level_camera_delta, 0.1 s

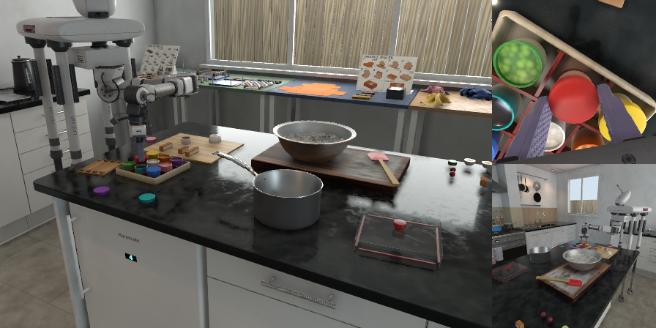R -384 508 1417, 0 100 -1, -24 1 97, 47. Base. Camera 557, 0 36 93, 100 0 0

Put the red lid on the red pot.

R499503499500500500491 B500500500
